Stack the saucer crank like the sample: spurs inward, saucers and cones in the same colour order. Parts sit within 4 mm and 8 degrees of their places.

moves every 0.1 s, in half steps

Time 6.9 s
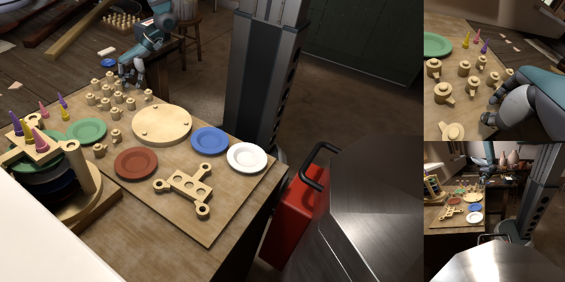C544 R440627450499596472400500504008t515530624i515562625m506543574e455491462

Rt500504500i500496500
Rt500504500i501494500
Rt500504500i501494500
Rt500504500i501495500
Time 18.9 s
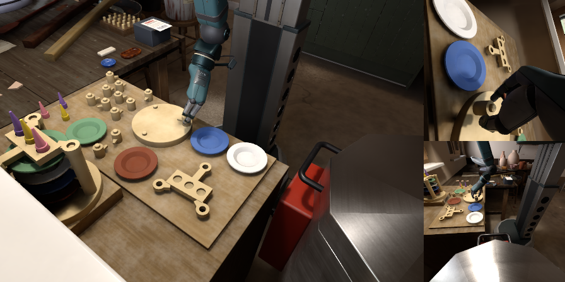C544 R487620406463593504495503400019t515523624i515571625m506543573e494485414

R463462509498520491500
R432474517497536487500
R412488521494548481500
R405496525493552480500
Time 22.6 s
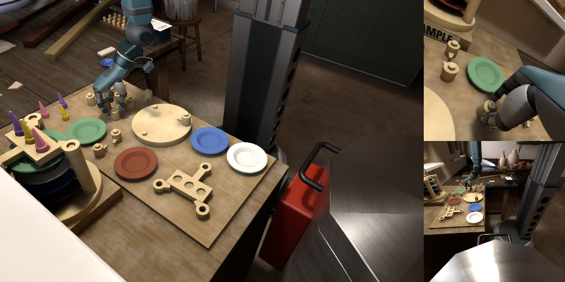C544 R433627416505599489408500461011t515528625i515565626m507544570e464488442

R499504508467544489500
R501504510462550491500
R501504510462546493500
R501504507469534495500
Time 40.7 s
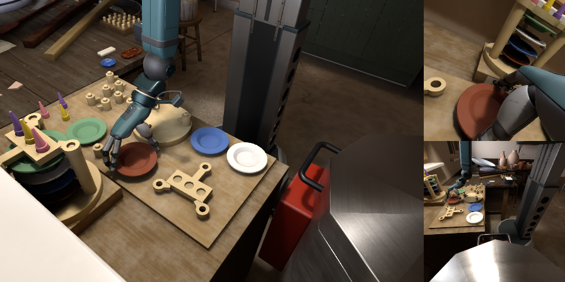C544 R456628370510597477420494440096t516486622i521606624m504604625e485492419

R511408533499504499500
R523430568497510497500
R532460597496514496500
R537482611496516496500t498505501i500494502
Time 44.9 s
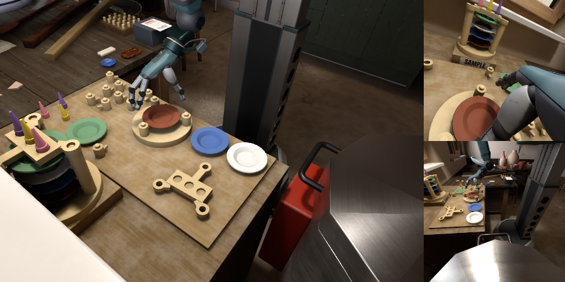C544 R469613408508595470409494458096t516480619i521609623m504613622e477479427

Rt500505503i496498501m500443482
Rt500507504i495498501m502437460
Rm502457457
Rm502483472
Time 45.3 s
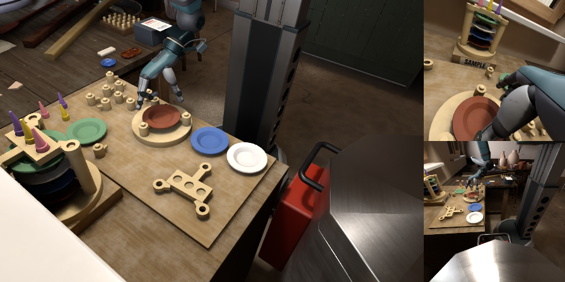C544 R469613408508595470409494458075t516487623i516606624m506548588e477479427

hold
Rm500498494
Rt499506501i499496501
R486494491501500499500t499516501i499487501
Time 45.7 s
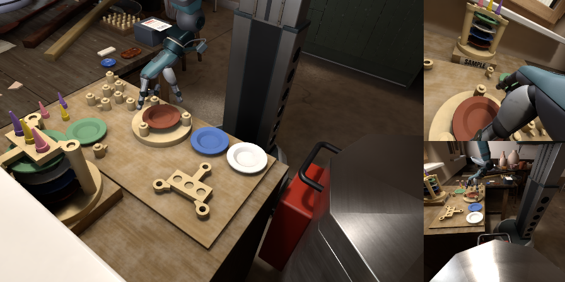C544 R469613408508595470409494458069t516489623i515603625m506544575e477479427

R469490480504500499500i500487501
R443494465508496501500t500513500
R419502451510494502500t500512500i500491499
R406508442513494502500t500514500i500489500
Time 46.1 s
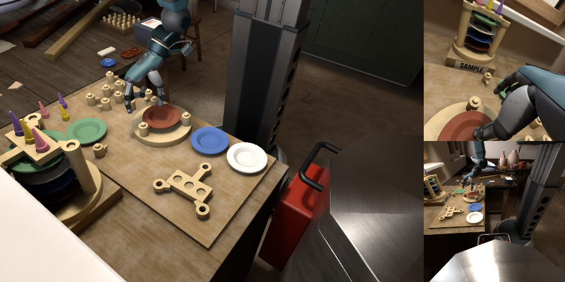C544 R460612403508596474410495456047t515505624i515590626m506543574e476476429

R402508440513494502500t500514500i500489500
R403508442513492502500t500511500i500488500
R404508443513490502500t500499500i500498500
R419510454510492502500t500503499i500494499m500500498
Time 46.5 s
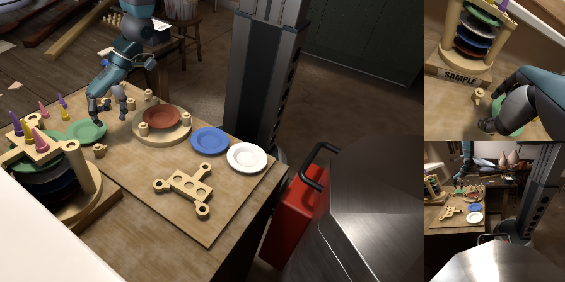C544 R440614390508598483413499451025t515520624i515577626m506543574e474479430

R441512467507494502500t500502500i500495500m501500500
R466508482t500503500i500495500
R488502495501498501500t500500501i500499500m500500501
Rt500505499i500495499m500500499
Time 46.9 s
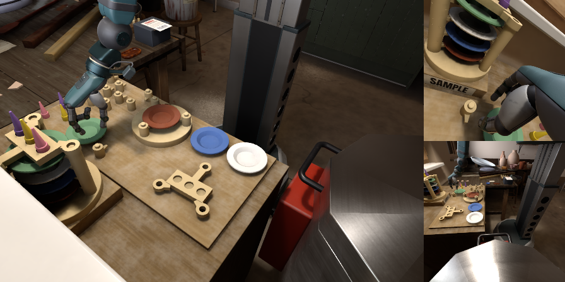C544 R429616384508599489415501448022t515521624i515572625m507543574e473483431

Rt500501500i500498500m499500500
R500502500t500505499i500495499m500500499
R504518483499498501500t500499500i500502500m500500501
R512538465500494500500i500502500
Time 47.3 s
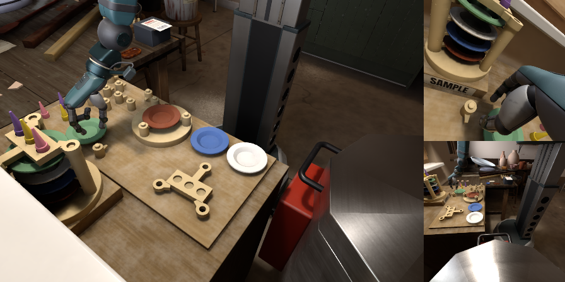C544 R429616384507599488415500448017t515524624i515569625m506543573e473485430

R513552467500494500500
R510552478500496500500
R505534490
R502514496
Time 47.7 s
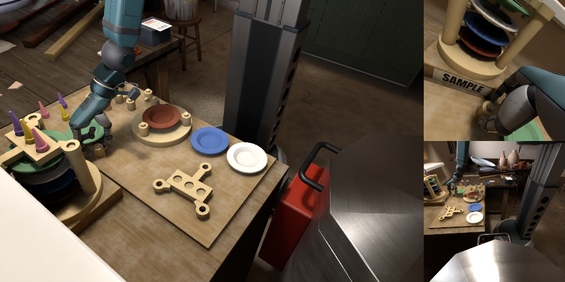C544 R431627378508599489417500444020t515522624i515571625m506543574e475495428

hold
R500500500t500502500i500498500
Rt500504500i500496500
hold
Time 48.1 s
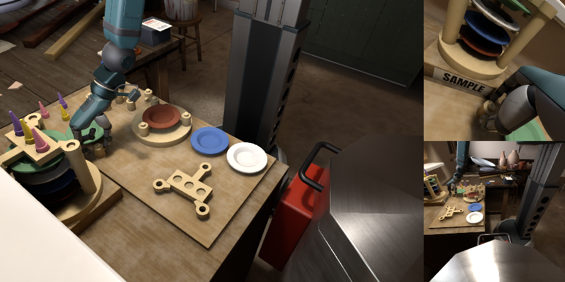C544 R431627377508599489417500444017t515525624i515569625m506543574e475496428

Rt500503500i500497500
Rt500503500i500497500
Ri500497500
Rt500503500i500496500
Rt500499500i500501500
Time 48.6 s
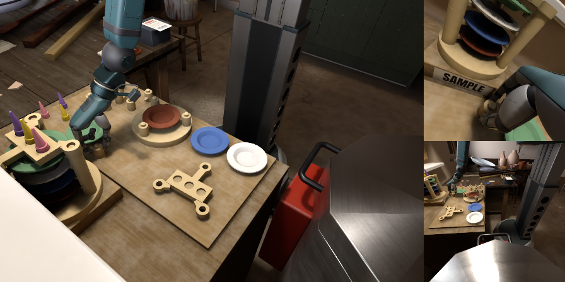C544 R431627377508599488417500444013t515527624i516567625m506543574e475496428

Rt500501500i500499500m500500499
Rm500500498
Rt500503500i500497500m500500497
Rm500500497
Ri500497499
Rt500504499i500497499
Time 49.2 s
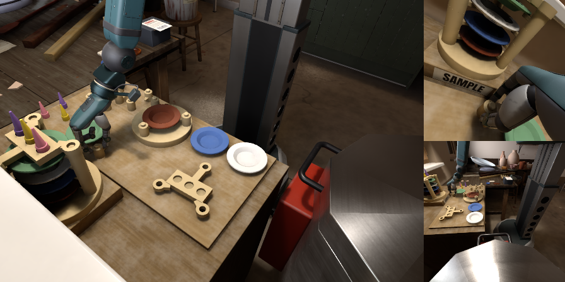C544 R431627377508599488417500444012t515528625i515565625m507543571e475496428

R499502501492512497500m500500499
R498504504481528490500
R498504507474536486500
R501504507472536487500
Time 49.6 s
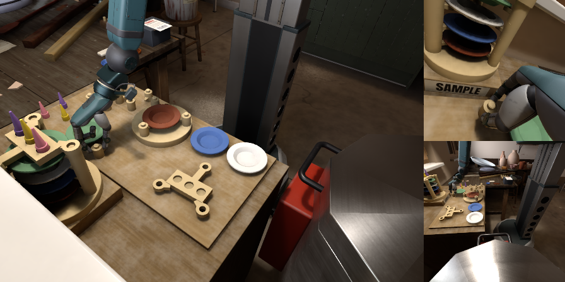C544 R431628378511596476409500459011t515528624i515566625m507544570e475497429

R501502501492510497500
R500498497517480507500
R503476497521474508500
R508446503
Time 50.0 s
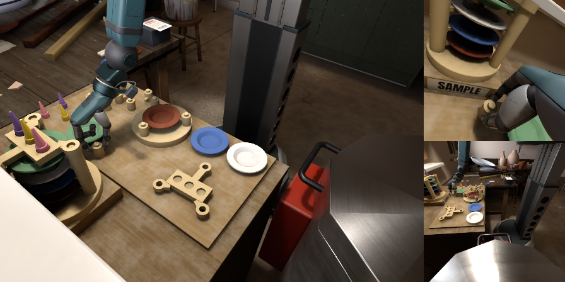C544 R431625378510597480411500455011t515528624i515566625m507543570e475495429

R532422518501496501500
R562416536500496500500
R588436551500494500500
R604462560501494499500
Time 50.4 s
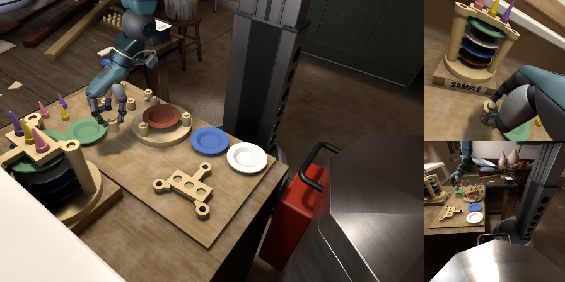C544 R442611385510597480412499452011t515528624i515566625m507543570e477475428

R596488554501494499500
R575500540501494499500
R545506524
hold
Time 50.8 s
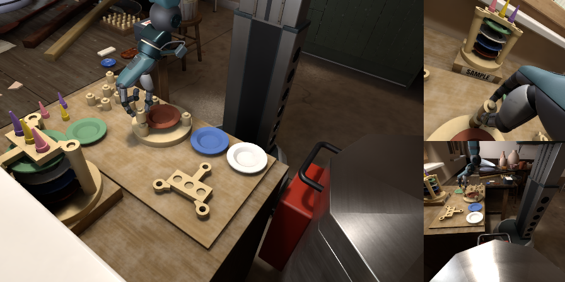C544 R458609394511598481414500449011t515528624i515566625m507543570e480471427

R506502500
hold
hold
hold
R500512500497502500500
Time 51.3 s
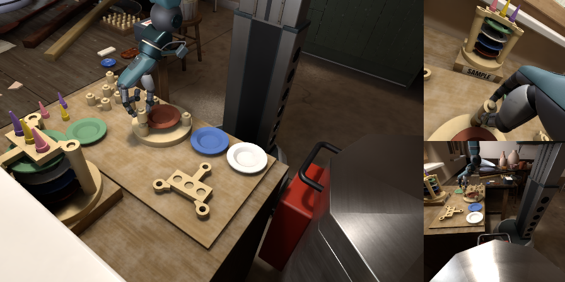C544 R459609394512597481414500449011t515528624i515566625m507543570e480471426

R500522500496504501500
R500524500
R500518500
R499510501500500500500
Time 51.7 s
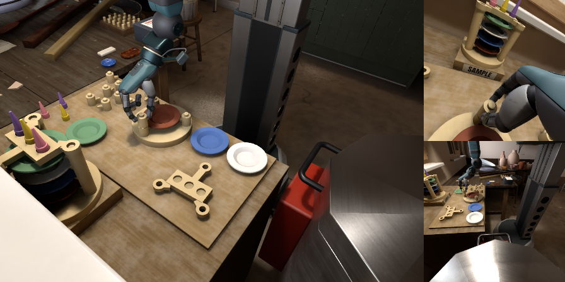C544 R459614394511597479413499450011t515528624i515566625m507543570e479476426

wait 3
Rt500501500i500498500
Rt499500500i500499500
Rt500498500i500502500
Rt500496500i500504500
Rt500497500
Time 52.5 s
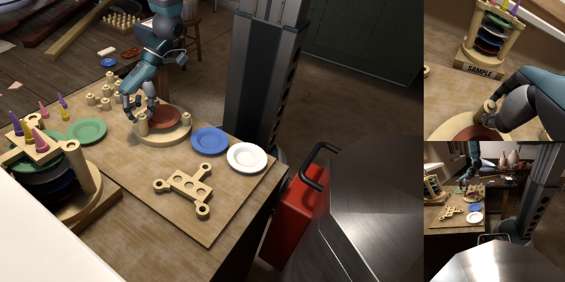C544 R459614394511597479413499450014t515527624i515568625m507543570e479476426

hold
Rt500499500m500500502
Rt500499500
R498490504500502500500t501498500i500501500m500500502
R495470515500504500500m500500502
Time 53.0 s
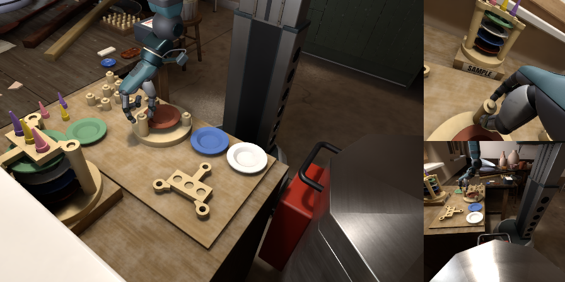C544 R458614394511597479413499451018t515524624i515570626m507543572e479476426

R486468542500508500500t500498500m500500502
R471488576501516501500t500499500m500500502
R460508600503522500500
R455516609503524500500
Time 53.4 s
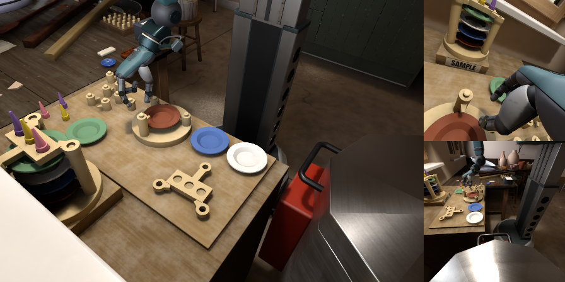C544 R453611408508597479408499460020t515523624i515571626m507543574e473472433

R456518611503526500500
R459518611503528500500
R463518600503524500500
R470518577503518500500
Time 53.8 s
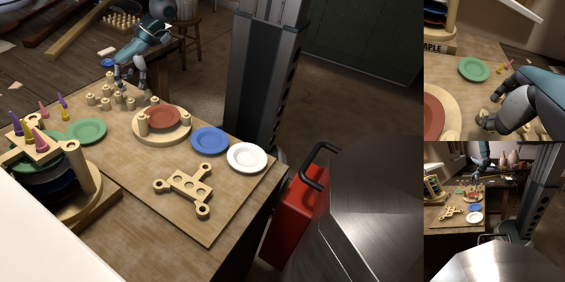C544 R445614430505598479403500478020t515523624i515571626m507543574e463476447

R480514550503512500500
R490506525
hold
R499500501
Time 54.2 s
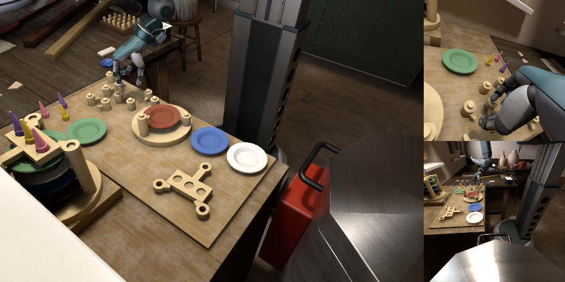C544 R442616436504598480401500483020t515523624i515571626m507543574e460478452

hold
R499512487500498500500
R499532466500492500500
R500546457500490500500
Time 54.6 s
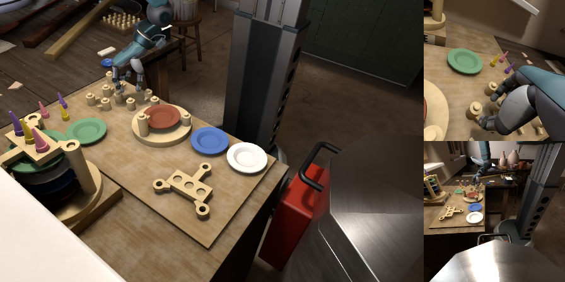C544 R442620432504598480402500479020t515523624i515571626m507543574e461481449

R501552467500492500500
R501542483
hold
hold
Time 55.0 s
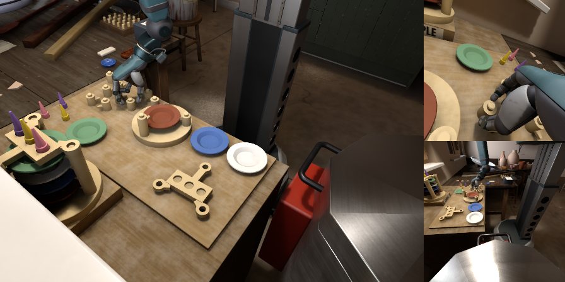C544 R442627429505598480403500477020t515523624i515571626m507543574e462489447

hold
R500500500t500505500i500494500
hold
Ri500494500
Rt500504500i500494500
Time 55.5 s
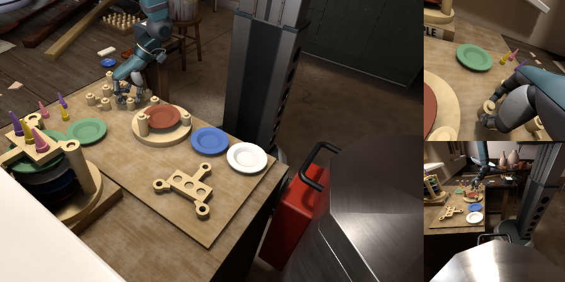C544 R442627429505598480403500477013t515527624i515566626m507543574e462488447

Rt500499500i500494500
Rt500502500i500496499
Rm500500498
Rt500504499i500499499m500500497
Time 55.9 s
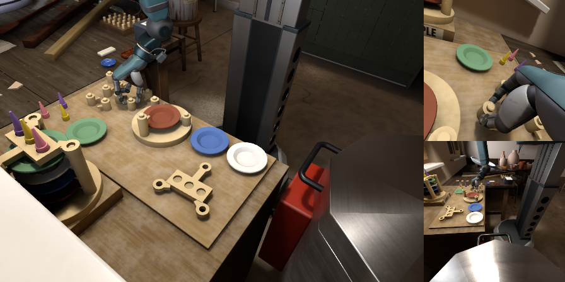C544 R442627429505598480403500477013t515526625i515563626m507543574e462488447

hold
hold
hold
R500502497512482505500
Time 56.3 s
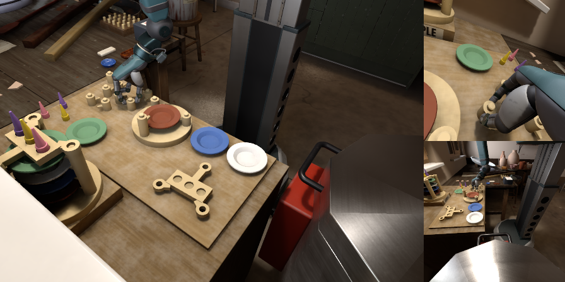C544 R442627429505598480403500477012t515527624i515564626m507543571e462488447

R500502494525462510500
R502500493533450513500
R503500492534442518500
R505502493534440523500
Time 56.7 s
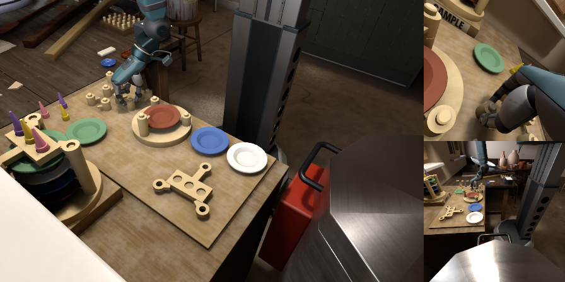C544 R442627428498600502416499446012t515527624i515564626m507543571e463487444

R507502493534440526500
R509502495529446527500
R507502496523456525500t500501500m500500499
R504502499512476516500i500499500
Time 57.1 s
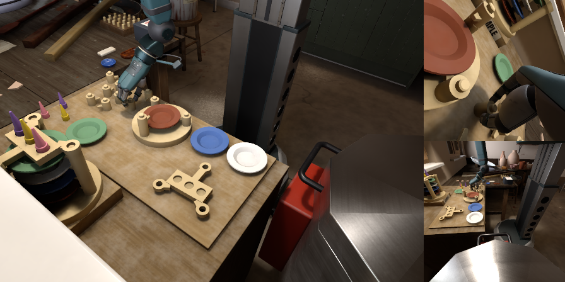C544 R443628428475595518443500418012t515527624i515565626m507543571e465488441

Rt500499500i500501500m500500501
Rt500497500i500504500m500500501
R500500500500500500500t500495500i500505500
Rt500496500
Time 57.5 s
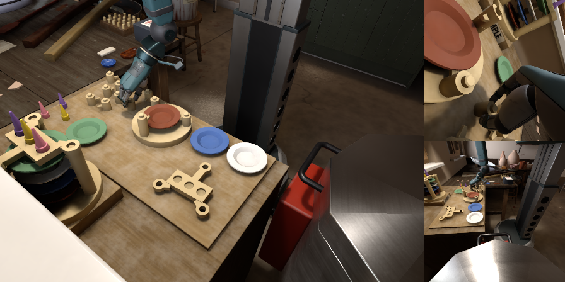C544 R443628428471594518446500416017t515524624i515567626m507543571e465489441

Rt500499500i500504500m500500501
Rm500500502
R500500500499502499500i500501500
R499500501492516488500m499500502
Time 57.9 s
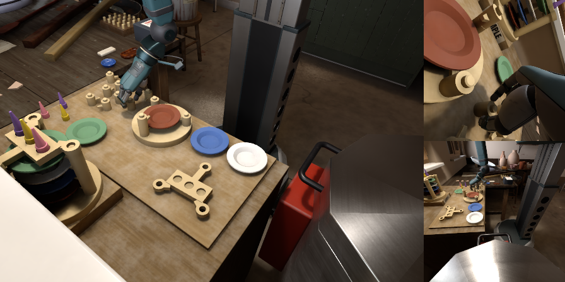C544 R443628428472594518445500416020t515523624i515571626m507543573e465489441

R494498502484534479500
R493496504475548474500
R493496504469558471500
R495498507466562474500
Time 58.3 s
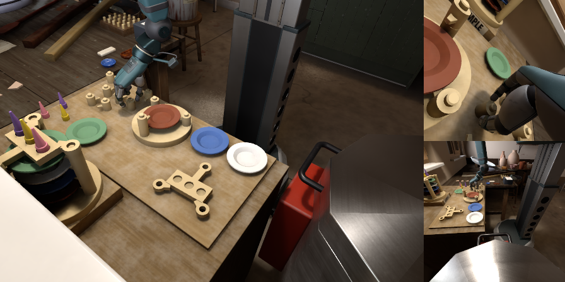C544 R442627428490599510425499433019t515523624i515571626m506543574e463487444

R495500510465562478500
R497500508464556484500
R498500507469544490500t500505500i500494500
R500500506482526495500
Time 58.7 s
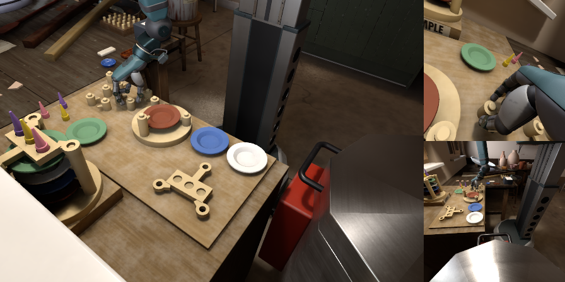C544 R442627429505598482404500473018t515524624i515570626m506543574e462488446

Ri500493499
Rt500504500i500493499
Rt500499500i500498500
Rt500502499i500497499m500500499
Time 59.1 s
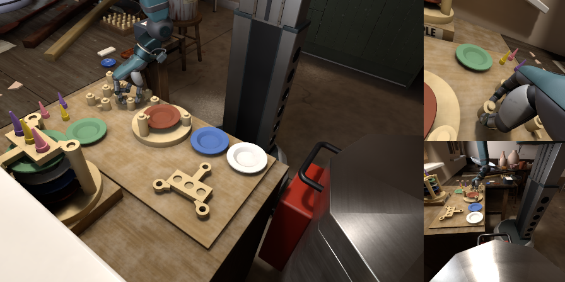C544 R442627429505598480403500477013t515527625i515565626m506543574e461489447

Rm500500497
Rt500505499i500496499
Rm500500497
Rt500504500
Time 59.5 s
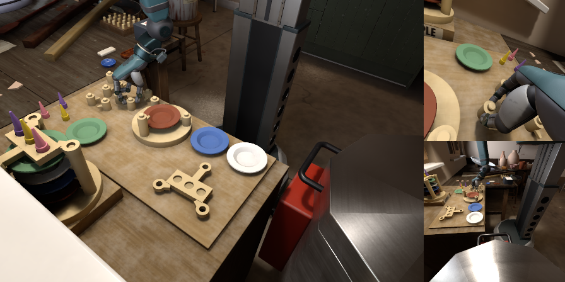C544 R442627429505598480403500477012t515527624i515565625m506543571e461489447

hold
R499500499503496500500
R500502497512482505500
R500502494524464509500
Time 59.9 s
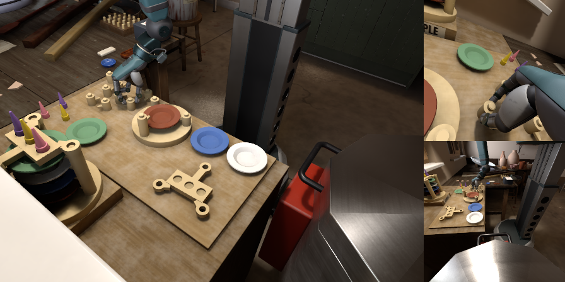C544 R442627429504599484404500472012t515527625i515564626m506543570e462488446

R502502493533450513500
R503502492536442519500
R506502492535438525500
R507502493532440528500
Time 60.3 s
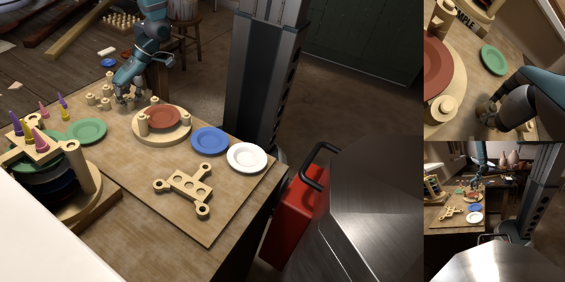C544 R442628428492599508423499437012t516527625i515564626m506543570e463487444

R509502495529446527500
R507502496521458524500
R503500500508486509500
R499500501493514493500
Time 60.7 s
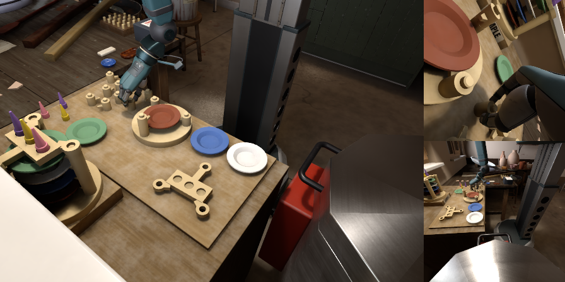C544 R443628428474595518444500417012t515527625i515564626m506543570e465488441

R496500501487528482500
R496494501485530484500
R497474500491518490500
R506448498
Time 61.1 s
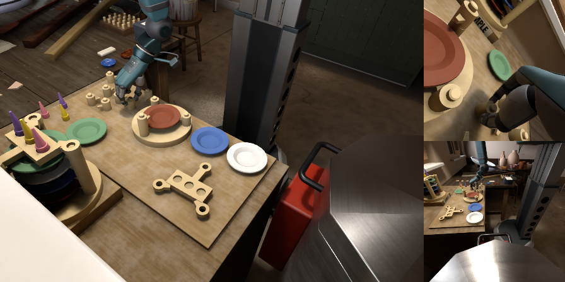C544 R442626428487598513430500429012t515527625i515564625m506543570e464485443

R525422489500496500500
R547412477500488500500
R572428463500480500500
R592456453500476500500
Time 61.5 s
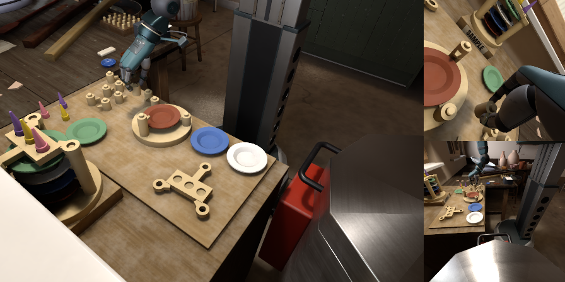C544 R452609424486598511436500423012t515527625i515564625m506543570e470469438

R604482448500472500500
R608498444501468499500
R611504442501466499500
R607506446499468499500
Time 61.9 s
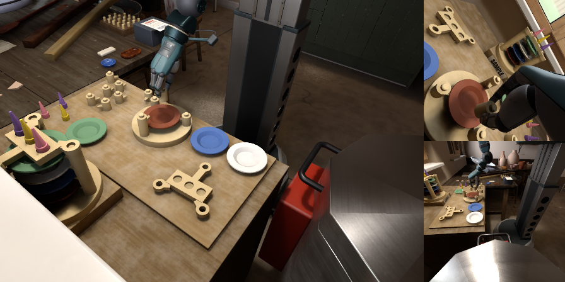C544 R473607413484598509455500411012t515527625i515564625m506543570e483468425

R589510456499474499500
R564512467499480499500
R535510482
R515504492500496500500
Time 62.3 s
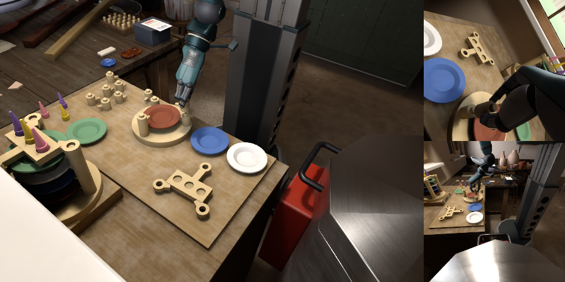C544 R487609406483598506468500405012t515527625i515564625m506543570e492470417

hold
hold
R500510500497506497500
R499522501493510495500
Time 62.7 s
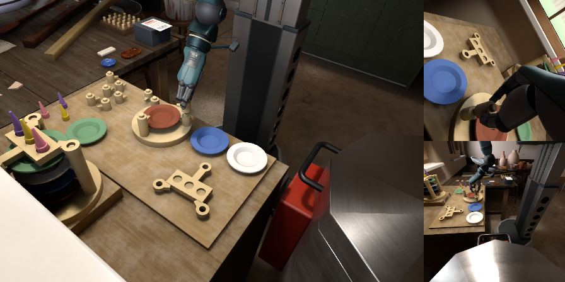C544 R487610406484599505467500406012t515527625i515564625m506543570e493471417

R499524501
R500520500
R500512500
hold
